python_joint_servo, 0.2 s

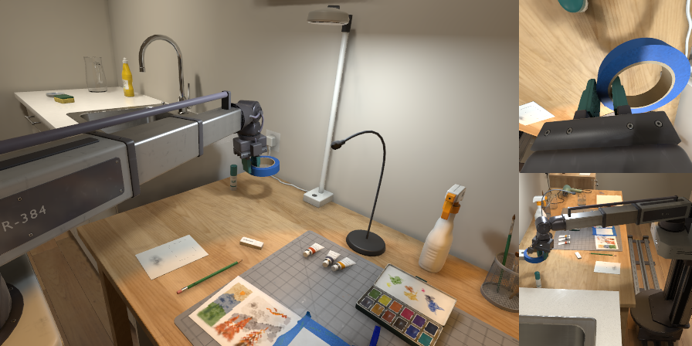R joints -21 170 170 -3 -85 124, 762 257 127, 10 -2 -99, 97 -22 11, 21. Torso joints 599. Camera 136 -388 502, 66 64 -40, 71 -70 5
arm.servo_j([-0.360, 0.170, 0.170, -0.059, -1.482, 2.160])
arm.gripper.move(0.021)
torso.move(0.599)

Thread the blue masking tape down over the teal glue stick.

arm.servo_j([-0.454, 0.163, 0.163, -0.111, -1.385, 2.125])
arm.gripper.move(0.000)
